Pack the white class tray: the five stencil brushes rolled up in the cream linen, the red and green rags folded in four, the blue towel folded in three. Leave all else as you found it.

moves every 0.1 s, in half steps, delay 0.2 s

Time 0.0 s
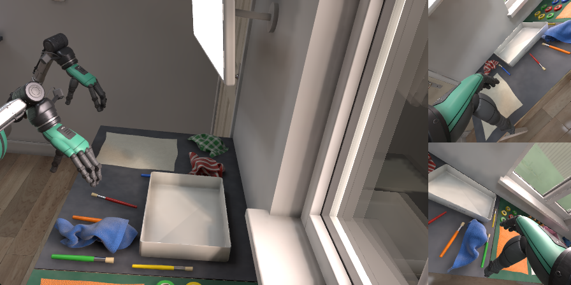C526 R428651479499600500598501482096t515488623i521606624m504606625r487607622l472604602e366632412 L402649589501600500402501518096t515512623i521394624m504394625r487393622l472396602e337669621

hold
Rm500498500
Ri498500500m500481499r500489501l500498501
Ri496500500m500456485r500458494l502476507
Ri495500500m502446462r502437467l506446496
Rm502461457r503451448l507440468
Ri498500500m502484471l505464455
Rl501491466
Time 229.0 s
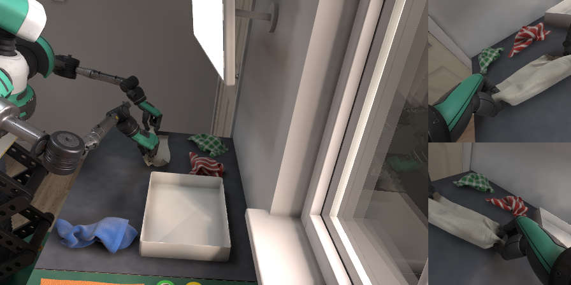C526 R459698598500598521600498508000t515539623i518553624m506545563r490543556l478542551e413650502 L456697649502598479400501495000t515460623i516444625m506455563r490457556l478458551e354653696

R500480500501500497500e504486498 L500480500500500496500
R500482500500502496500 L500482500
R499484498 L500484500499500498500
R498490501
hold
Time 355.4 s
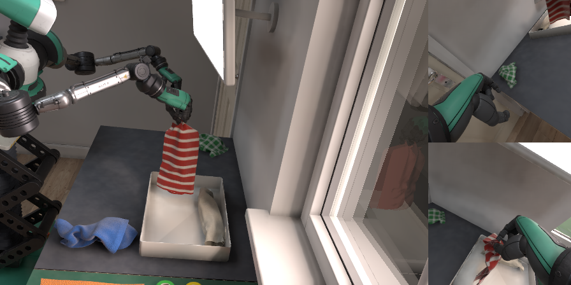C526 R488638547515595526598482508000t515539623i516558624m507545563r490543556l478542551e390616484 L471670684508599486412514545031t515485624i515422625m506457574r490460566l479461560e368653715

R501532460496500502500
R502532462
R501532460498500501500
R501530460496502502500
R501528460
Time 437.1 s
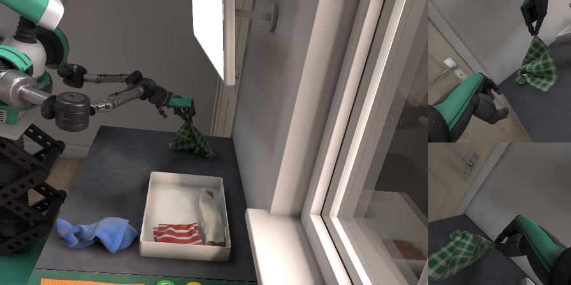C526 R494666620540591515585458532000t511542624i517551625m507545563r490543556l478542551e411631530 L472685678547586481415550517021t515478624i516428626m506457574r490460566l478461560e354674726

R497460512498506501500 L496498486494484505500
R496456515501506502500t506518493 L495498485493484503500
R496454515501508502500 L493500485492484502500
R496452515499508503500 L493500485492482502500t500501500
R496452515499508503500 L494498483491482504500
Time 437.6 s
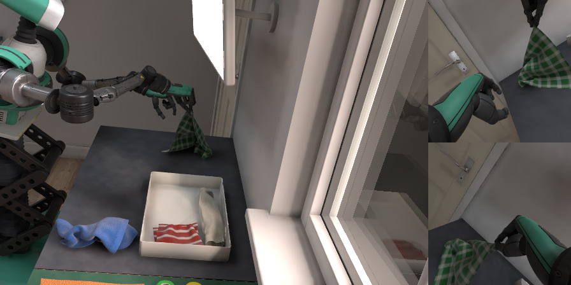C526 R493656624539591512587459527000t511542624i517551625m507545563r490543556l478542551e413626534 L471684674546587481412548502022t515479624i516427626m506457574r490460566l478461560e354681719

R496454515498508501500 L494498483490482502500i499499500
R496454515498508501500e505468524 L494498483492482502500
R496454515501508502500 L493500485492482502500
R496454515501506502500 L493500485492482502500
R496460515499506503500 L494502483492484502500t500501500
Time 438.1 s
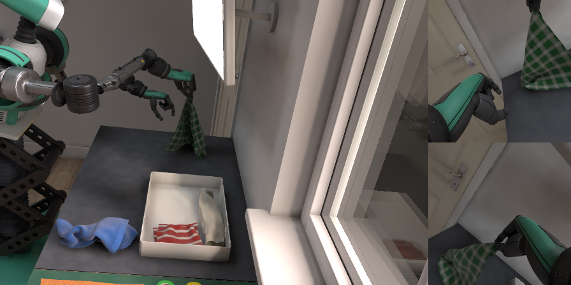C526 R492644628538592508589461521000t511543624i517551625m507545563r490543556l478542551e415619540 L469684670548586482412545483023t515480624i515427626m506457574r490460566l478461560e354688709

R497462512499506503500 L495500485491486500500
R498464510500506500500 L495500489493486499500i500499500
R496468511500506500500 L496498491496488500500
R495474509 L496498491496490500500
R498484505500502500500
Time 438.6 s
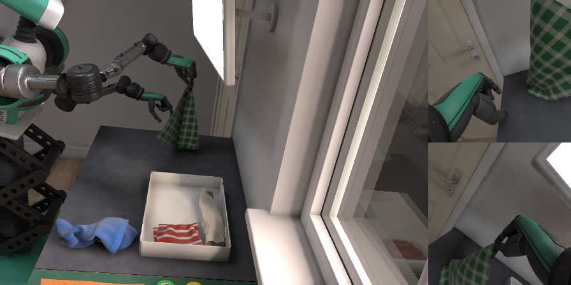C526 R491633631537593506591462516000t511543624i517551625m507545563r490543556l478542551e416614546 L468685666550584482416543467024t515480624i515426626m506457574r490460566l478461560e353692700

hold
hold
hold
hold
hold
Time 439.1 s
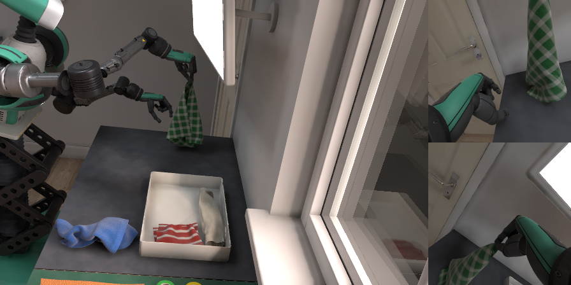C526 R491629632537593505592462514000t511543624i517551625m507545563r490543556l478542551e416612549 L468684665551584482418542462024t515480624i515426626m506457574r490460566l478461560e353694697

hold
hold
hold
hold
hold
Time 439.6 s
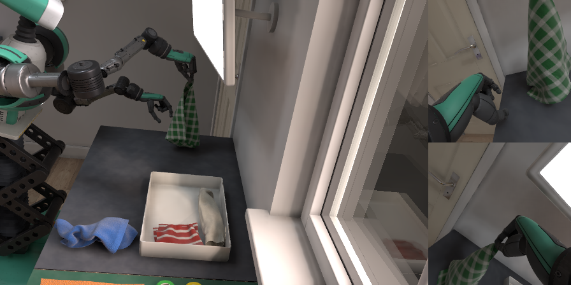C526 R491629632537593505592462514000t511543624i517551625m507545563r490543556l478542551e416612549 L468684665551584482418542462024t515480624i515426626m506457574r490460566l478461560e353694697

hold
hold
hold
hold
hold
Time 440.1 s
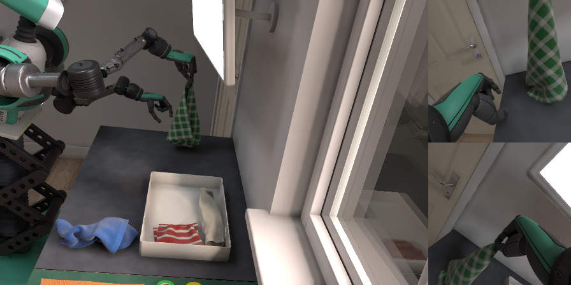C526 R491629632537593505592462514000t511543624i517550625m507545563r490543556l478542551e416612549 L468684665551584482418542462024t515480624i515426626m506457574r490460566l478461560e353694697

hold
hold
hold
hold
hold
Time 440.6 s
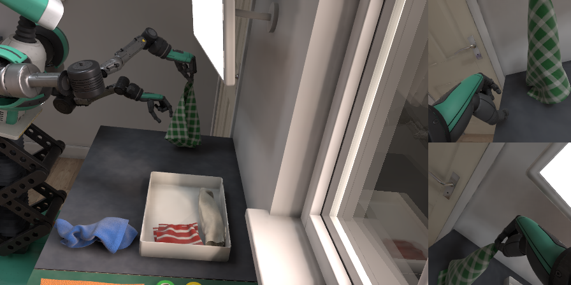C526 R491629632537593505592462514000t511543624i517550625m507545563r490543556l478542551e416612549 L468684665551584482418542462024t515480624i515426626m506457574r490460566l478461560e353694697

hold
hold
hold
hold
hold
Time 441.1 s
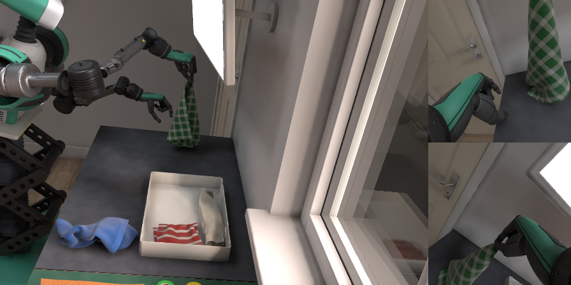C526 R491629632537593505592462514000t511543624i517550625m507545563r490543556l478542551e416612549 L468684665551584482418542462024t515480624i515426626m506457574r490460566l478461560e353694697

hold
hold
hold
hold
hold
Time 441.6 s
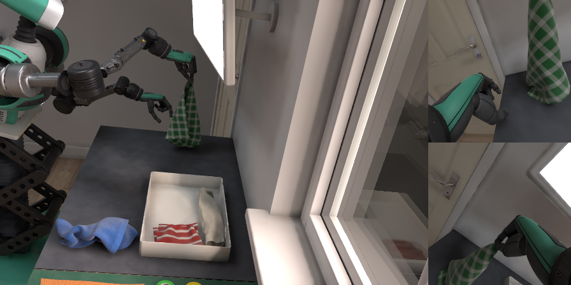C526 R491629632537593505592462514000t511543624i517550625m507545563r490543556l478542551e416612549 L468684665551584482418542462024t515480624i515426626m506457574r490460566l478461560e353694697

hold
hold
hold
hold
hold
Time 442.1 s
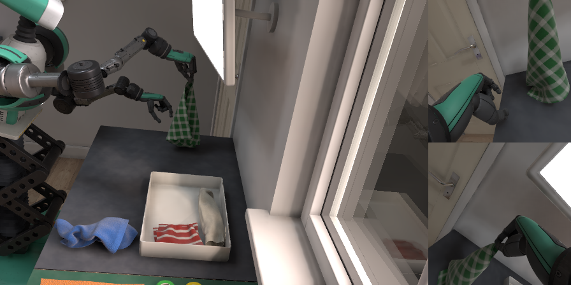C526 R491629632537593505592462514000t511543624i517550625m507545563r490543556l478542551e416612549 L468684665551584482418542462024t515480624i515426626m506457574r490460566l478461560e353694697

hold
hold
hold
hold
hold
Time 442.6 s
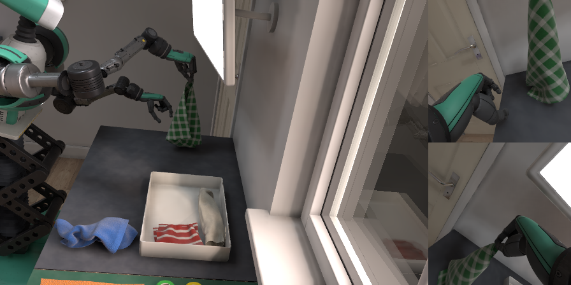C526 R491629632537593505592462514000t511543624i517550625m507545563r490543556l478542551e416612549 L468684665551584482418542462024t515480624i515426626m506457574r490460566l478461560e353694697

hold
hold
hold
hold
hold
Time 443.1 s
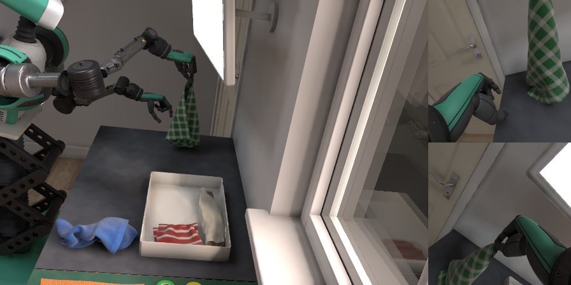C526 R491629632537593505592462514000t511543624i517550625m507545563r490543556l478542551e416612549 L468684665551584482418542462024t515480624i515426626m506457574r490460566l478461560e353694697

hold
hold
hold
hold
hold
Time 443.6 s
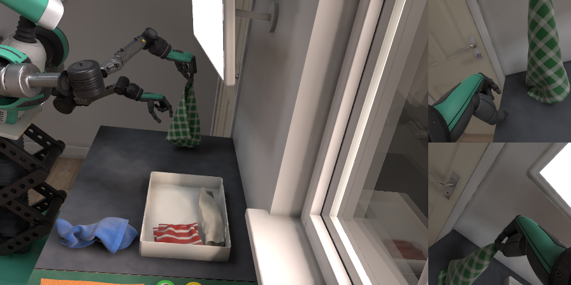C526 R491629632537593505592462514000t511543624i517550625m507545563r490543556l478542551e416612549 L468684665551584482418542462024t515480624i515426626m506457574r490460566l478461560e353694697

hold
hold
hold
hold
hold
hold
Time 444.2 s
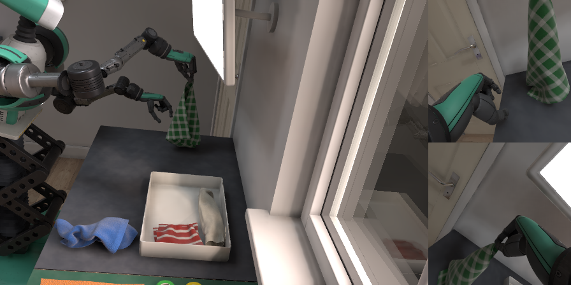C526 R491629632537593505592462514000t511543624i517550625m507545563r490543556l478542551e416612549 L468684665551584482418542462024t515480624i515426626m506457574r490460566l478461560e353694697

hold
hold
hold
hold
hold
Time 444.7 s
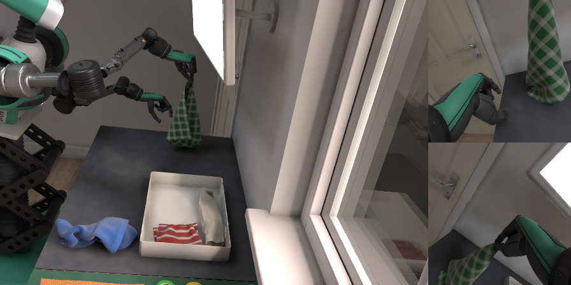C526 R491629632537593505592462514000t511543624i517550625m507545563r490543556l478542551e416612549 L468684665551584482418542462024t515480624i515426626m506457574r490460566l478461560e353694697

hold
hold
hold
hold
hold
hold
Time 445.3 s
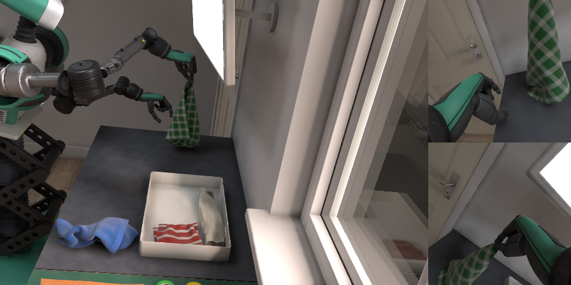C526 R491629632537593505592462514000t511543624i517550625m507545563r490543556l478542551e416612549 L468684665551584482418542462024t515480624i515426626m506457574r490460566l478461560e353694697

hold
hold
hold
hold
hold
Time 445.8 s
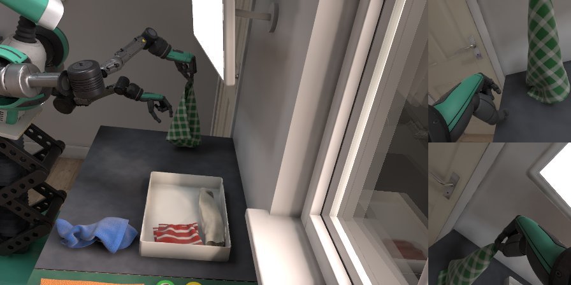C526 R491629632537593505592462514000t511543624i517550625m507545563r490543556l478542551e416612549 L468684665551584482418542462024t515480624i515426626m506457574r490460566l478461560e353694697

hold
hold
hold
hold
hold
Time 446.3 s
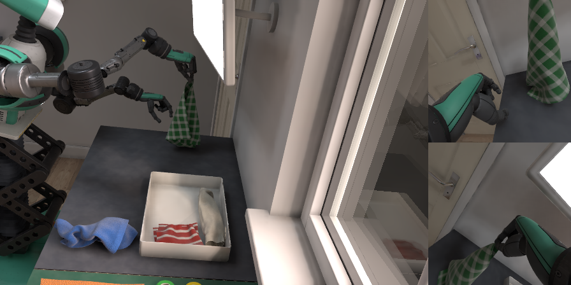C526 R491629632537593505592462514000t511543624i517550625m507545563r490543556l478542551e416612549 L468684665551584482418542462024t515480624i515426626m506457574r490460566l478461560e353694697

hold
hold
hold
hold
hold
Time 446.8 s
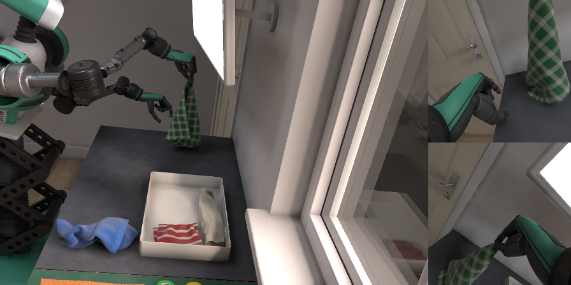C526 R491629632537593505592462514000t511543624i517550625m507545563r490543556l478542551e416612549 L468684665551584482418542462024t515480624i515426626m506457574r490460566l478461560e353694697

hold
R496484502501502502500 L496496515502508504500
R493468503500506504500 L493494532502516505500
R489458505500508504500 L490490546503522507500
R487458506500510504500e496470520 L487490550504524509500
R486464504500510504500 L486490546504524509500e492458574
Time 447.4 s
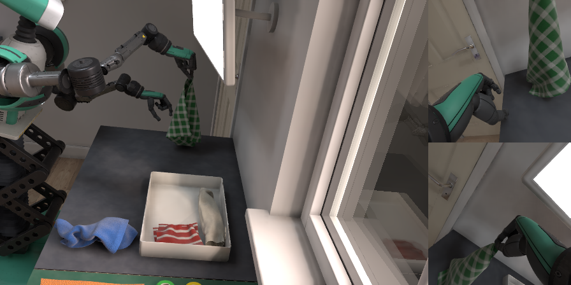C526 R490625632535593505593464512000t511543624i517551625m507545563r490543556l478542551e416610550 L467684669547586480414540470024t515480624i515426626m506457574r490460566l478461560e353692702

R485472505498512505500 L486492542506524508500e489456567
R483480506498512505500 L487490534505524506500
R479492507500514504500 L486492528505522506500
R475496507501516506500 L485490525504520505500
R469498510501516506500 L485492525504520505500
